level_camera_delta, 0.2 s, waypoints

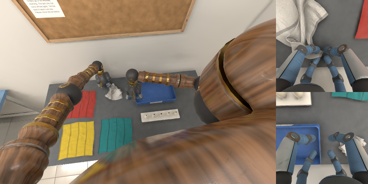R -34 903 411, 0 100 0, -77 0 64, 61, tips 0 -40 178, 40 0 179, 0 40 179, -40 0 179. L -309 1020 572, 0 100 0, -64 0 -77, 24, tips 0 22 179, 22 0 179, 0 -22 179, -22 0 179. Base. Head -28 64. Camera 1861, 0 90 43, 100 0 0

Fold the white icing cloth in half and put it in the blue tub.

R500500500500500500501t500500500i500500500m500500500r499500500 L502500501500500500480t500490494i484500492m500515492r515500491
